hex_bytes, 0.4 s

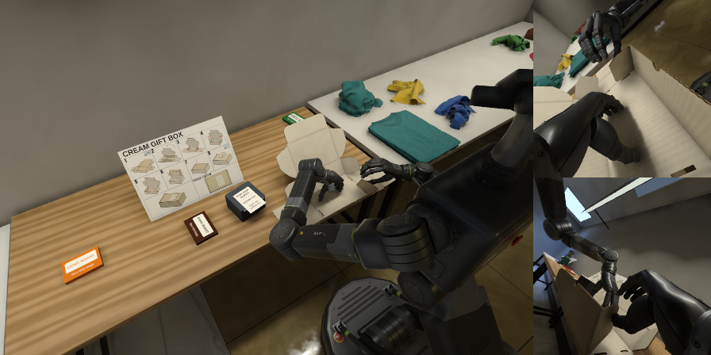R 362 856 803, -86 50 -1, -50 -86 0, 35, tips 14 22 124, 21 72 126, 4 73 125, -13 72 121, -28 75 110. L 225 927 792, 1 100 2, -86 1 -51, 84, tips 16 4 124, 21 -94 126, 4 -96 125, -12 -96 122, -27 -95 107. Base. Camera 943, -3 72 69, 100 4 0

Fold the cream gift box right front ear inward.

7A67CF795800800800A4881480180180080080080080080080080080080080080080080080080080080048E800800800800800800800800800800800800800800800800800800
